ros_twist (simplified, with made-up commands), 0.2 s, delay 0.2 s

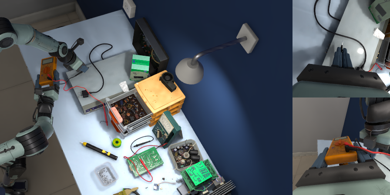R 264 330 112, 5 100 -1, 91 -4 41, 75. L 424 390 81, 47 14 -87, 55 -82 16, 6. Camera 426 -664 1654, 15 49 -86, 99 -10 12

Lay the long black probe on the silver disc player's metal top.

right_twist: {linear: {x: 0.000, y: 0.000, z: 0.000}, angular: {x: 0.00, y: 0.00, z: 0.00}}
right_gripper: {position: 0.065}
left_twist: {linear: {x: -0.001, y: -0.002, z: 0.001}, angular: {x: 0.00, y: 0.00, z: 0.00}}
left_gripper: {position: 0.000}
